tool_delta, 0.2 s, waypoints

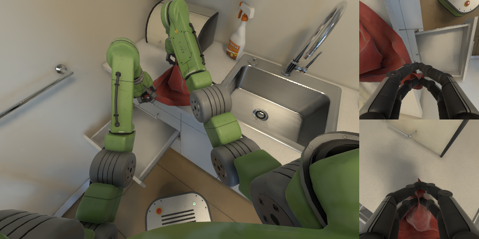R -15 443 638, 0 91 41, 100 0 0, 0, tips 19 -3 147, 18 6 148, -18 6 147, -18 -10 147. L -142 476 427, 2 96 29, -71 22 -67, 0, tips 18 3 147, 18 -5 148, -18 -6 147, -18 8 147. Camera 1465, 0 84 54, 100 0 0

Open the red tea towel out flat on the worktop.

R503504494500500500500t500518490i500471483m500476486r500525487 L500500500500500500501t500466475i500548458m500546462r500454463
